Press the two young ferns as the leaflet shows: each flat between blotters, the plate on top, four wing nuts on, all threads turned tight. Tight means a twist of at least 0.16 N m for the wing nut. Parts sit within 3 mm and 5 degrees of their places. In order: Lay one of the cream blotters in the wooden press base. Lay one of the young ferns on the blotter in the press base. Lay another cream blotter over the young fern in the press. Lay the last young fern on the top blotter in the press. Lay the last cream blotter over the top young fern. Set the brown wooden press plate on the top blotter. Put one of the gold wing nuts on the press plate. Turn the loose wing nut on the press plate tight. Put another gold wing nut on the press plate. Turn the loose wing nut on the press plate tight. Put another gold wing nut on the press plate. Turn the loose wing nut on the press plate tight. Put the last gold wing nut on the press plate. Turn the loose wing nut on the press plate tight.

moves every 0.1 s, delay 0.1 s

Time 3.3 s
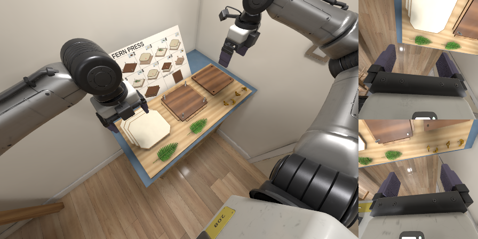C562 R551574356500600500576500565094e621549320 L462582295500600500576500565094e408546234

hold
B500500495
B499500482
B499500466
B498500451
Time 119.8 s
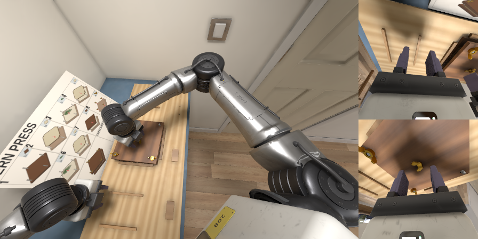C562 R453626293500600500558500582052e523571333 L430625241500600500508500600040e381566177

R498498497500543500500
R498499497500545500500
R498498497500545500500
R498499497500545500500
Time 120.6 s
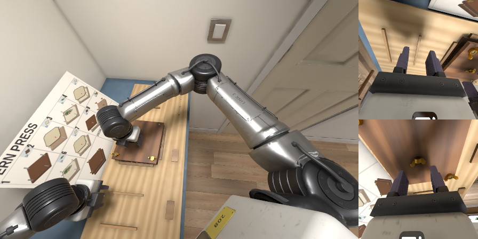C562 R451625290500600500598500478052e521572332 L430625241500600500508500600040e381566177

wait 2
R500500500500500500500
hold
R500501500
R500508500
R500517501500501500500
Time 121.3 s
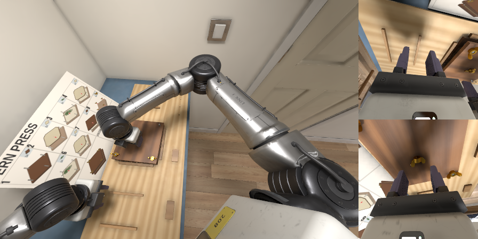C562 R451625290500600500597500477052e521572331 L430625241500600500508500600040e381566177

R500521501
R500520500
R500515500
R500510501
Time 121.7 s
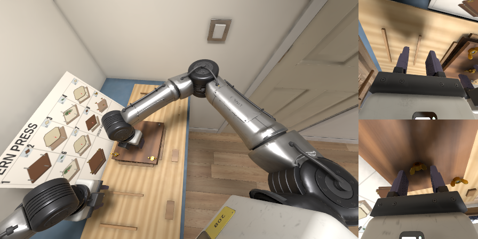C562 R451634290500600500597500476052e521577331 L430625241500600500508500600040e381566177

hold
R500501500
R500500500500501500477
hold
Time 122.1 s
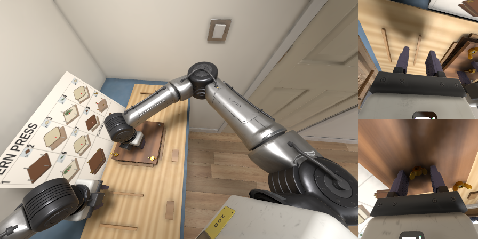C562 R451635291500600500597500475052e521578331 L430625241500600500508500600040e381566177

R500500500500500500500
hold
hold
hold
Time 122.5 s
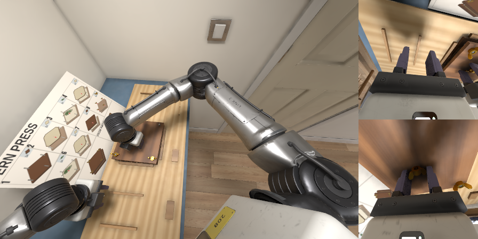C562 R451635291500600500597500475037e521578331 L430625241500600500508500600040e381566177

hold
R500500500500500500492
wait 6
R500492500
R500484500
R500477500499500501500e503485503
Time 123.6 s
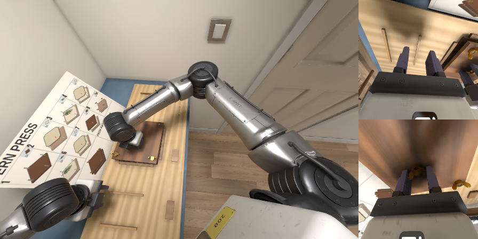C562 R451631291500600500597500475036e521576331 L430625241500600500508500600040e381566177

R500476501496500501500
R500479501486500503500
R500485500475500506500
R501491500464500509500
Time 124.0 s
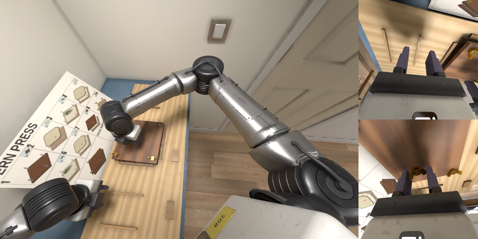C562 R451623291495598480597500475036e527576334 L430625241500600500508500600040e381566177

R501494500458500511500
R501495501454501512500
R501497501455501512500
R501506502463501510500
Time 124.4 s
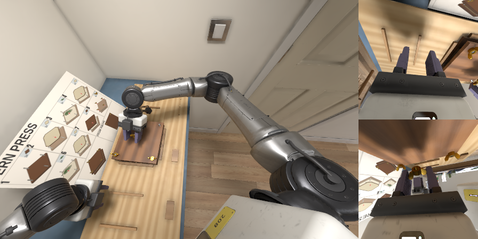C562 R451621291479559422597500475036e541596335 L430625241500600500508500600040e381566177

R501515502473500507500
R500518501484500504500
R500516500492500502500
R500509500
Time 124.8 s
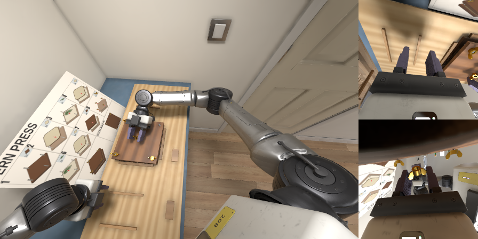C562 R452627292477541412597500474036e544608330 L430625241500600500508500600040e381566177

hold
hold
R500502500
R500504500
R500504500
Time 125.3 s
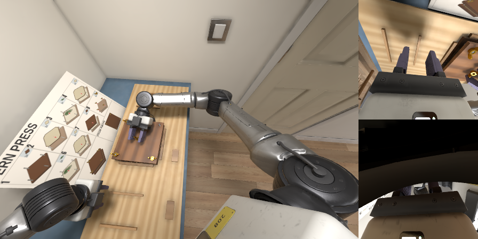C562 R452628292477541412597500475036e544609330 L430625241500600500508500600040e381566177

R500504500
R500504500
R500504500500500500514
hold
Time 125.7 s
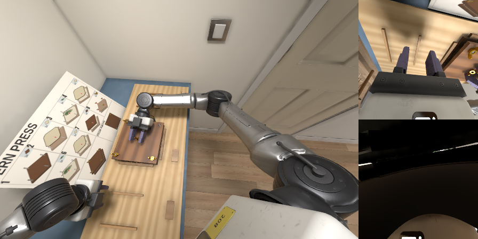C562 R452630292477541412597500475036e544610330 L430625241500600500508500600040e381566177

hold
hold
hold
R500500500
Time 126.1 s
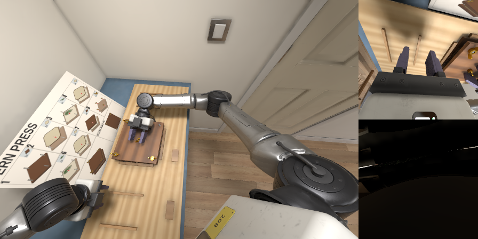C562 R452630292477541412597500475050e544610330 L430625241500600500508500600040e381566177

hold
hold
R500492500e500494503
R500485500501499500467e499489505
R500482501506494500500
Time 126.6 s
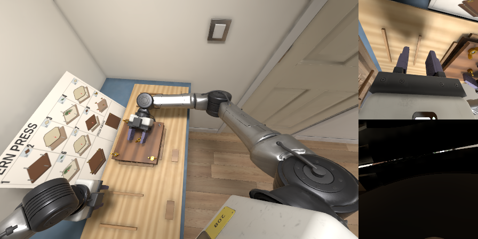C562 R451628292477541412597500475050e544608331 L430625241500600500508500600040e381566177

R501484501512487501500
R501490501520478502500
R502497502527471502500
R501501504531468503500
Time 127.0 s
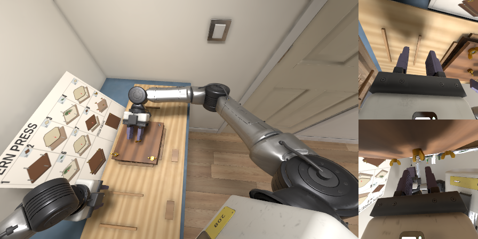C562 R452623292496560420600505499023e533597332 L430625241500600500508500600040e381566177

R500502505532467506500
R499502505531466511500e477467498
R498502506529466515500e485473499
R497501506528466518500e493477501
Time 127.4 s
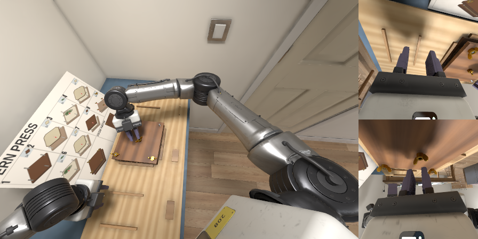C562 R452624294517590459587506549017e523584331 L430625241500600500508500600040e381566177

R496500506526467519500
R496499504519474515500
R497499502512483510500
R498500501506491506500
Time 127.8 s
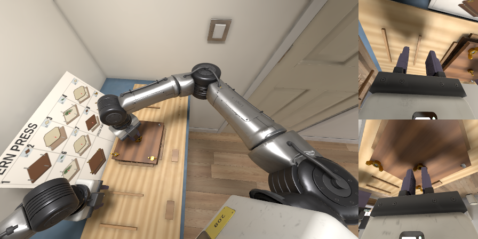C562 R450624296503600496557501582017e523578332 L430625241500600500508500600040e381566177

hold
hold
hold
R500500499500489500500
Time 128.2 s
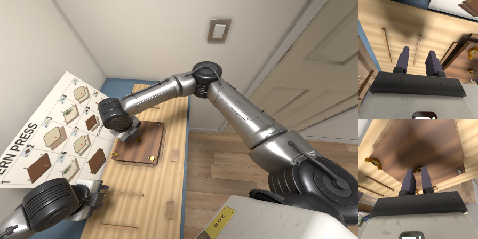C562 R450624297500600500552500586017e524578332 L430625241500600500508500600040e381566177

R501500498500476500500
R501500496500465500500
R502500496500457500500
R502500495500454500500
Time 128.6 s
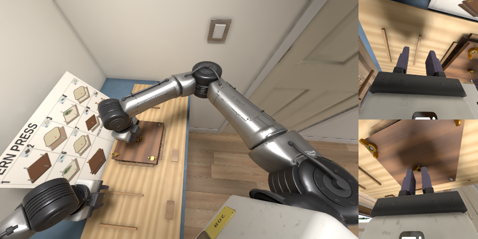C562 R450624295500600500508500600017e524578332 L430625241500600500508500600040e381566177

R502500495500454500500e499495500
R501500495500453500500e498492500
R501499496500455500500
R501500497500465500500
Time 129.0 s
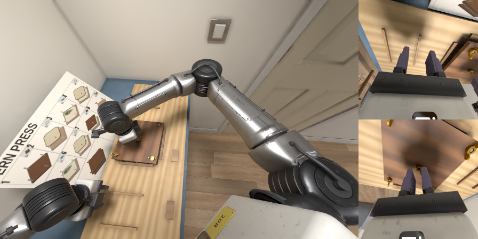C562 R451624293500600500438500578017e523575332 L430625241500600500508500600040e381566177

R501500498500477500500
R501500499500488500500
hold
hold
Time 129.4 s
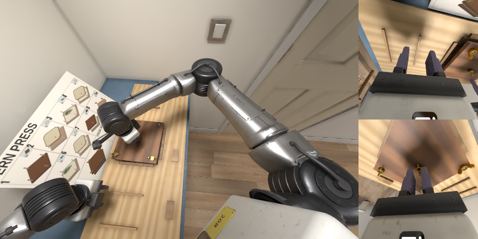C562 R451624293500600500427500568017e523575332 L430625241500600500508500600040e381566177

R500507500
R500513500500502500500
R501516500
R501515500500502500500
